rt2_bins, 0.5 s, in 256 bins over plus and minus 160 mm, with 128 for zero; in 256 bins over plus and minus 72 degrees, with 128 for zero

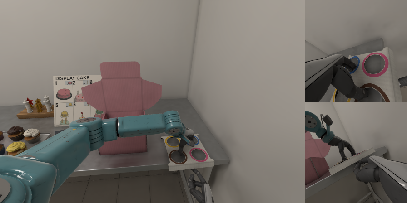R 498 177 815, 7 96 -26, 97 0 24, 0, tips 33 78 95, 29 110 121, 5 40 64. L 612 242 873, 0 -2 -100, -100 1 0, 60, tips 15 -7 125, 21 -82 125, 4 -82 125. Base. Head 39 28. Camera 148 58 1367, 69 56 -46, 63 -77 0

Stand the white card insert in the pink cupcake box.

0 121 121 129 126 126 128 255 128 128 128 128 128 128 128 128 128 127 130 163 128 128 128 138 128 128 128 128 128 128 128 128 128 128 128 128 128 128
